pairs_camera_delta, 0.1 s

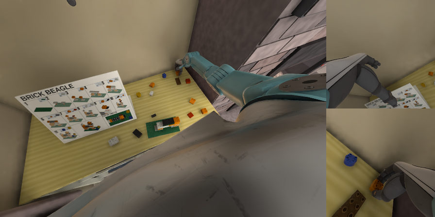R 119 -283 846, -1 47 88, -33 -83 44, 26, tips 16 26 124, 23 67 125, 7 66 125. L -226 -274 250, 0 47 88, 53 75 -40, 96, tips 15 12 123, 21 -106 124, 4 -106 125. Base. Camera 1357, 0 -47 -88

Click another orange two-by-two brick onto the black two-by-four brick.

R: position x=-1 y=-3 z=-15 rotation rx=+0.0 ry=-0.8 rz=-1.5 grip=-15 thumb thumb_x=+2 thumb_y=+28 thumb_z=-10 index index_x=-2 index_y=-14 index_z=-4 middle middle_x=-1 middle_y=-15 middle_z=-6 | L: position x=+0 y=+0 z=+0 | base forward=+0 left=+0 turn_left=+0.0
